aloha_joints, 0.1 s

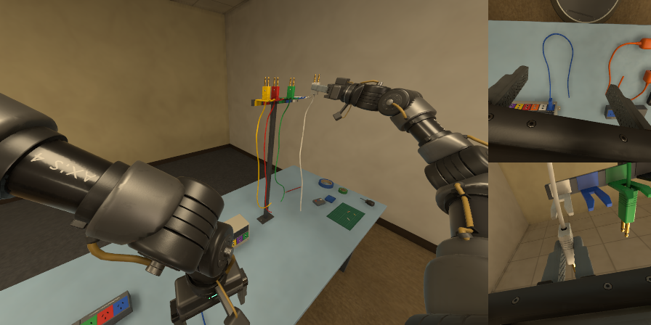R joints 113 72 -78 68 -28 14 86, 669 -621 741, 97 20 14, -21 98 0, 13. L joints 135 -14 -110 120 -41 23 -134, 311 -56 330, 0 0 -100, 0 100 0, 110. Torso joints 788. Base. Head -25 26. Camera 132 -40 755, 81 -38 -44, -43 -90 0
[2.349, -0.242, -1.925, 2.096, -0.723, 0.398, -2.338, 1.00, 1.974, 1.258, -1.360, 1.187, -0.482, 0.246, 1.502, 0.12, 0.788, 0.000, 0.000, 0.000, -0.443, 0.453]

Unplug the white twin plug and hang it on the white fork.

[2.348, -0.242, -1.926, 2.096, -0.723, 0.396, -2.338, 1.00, 1.985, 1.199, -1.418, 1.115, -0.433, 0.262, 1.509, 0.00, 0.788, 0.000, 0.000, 0.000, -0.444, 0.456]
